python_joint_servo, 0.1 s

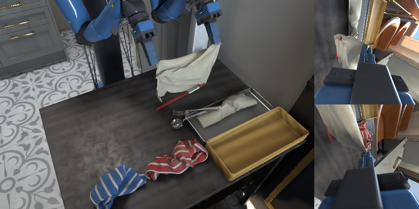R joints -34 15 124 -23 -99 -68, 539 -12 277, 69 0 -72, 72 0 69, 1. L joints 5 8 135 4 -99 87, 541 241 277, 69 -1 -72, 72 0 69, 3. Torso joints 650. Base. Camera 1106 -290 790, -58 30 -76, 46 89 -1
right.servo_j([-0.590, 0.261, 2.162, -0.402, -1.734, -1.190])
right.gripper.move(0.001)
left.servo_j([0.085, 0.135, 2.351, 0.067, -1.724, 1.515])
left.gripper.move(0.003)
torso.move(0.650)
base.move(0.000, 0.000, 0.000)

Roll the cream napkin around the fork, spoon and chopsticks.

right.servo_j([-0.549, 0.298, 2.121, -0.377, -1.715, -1.215])
right.gripper.move(0.003)
left.servo_j([0.060, 0.187, 2.295, 0.049, -1.715, 1.530])
left.gripper.move(0.005)
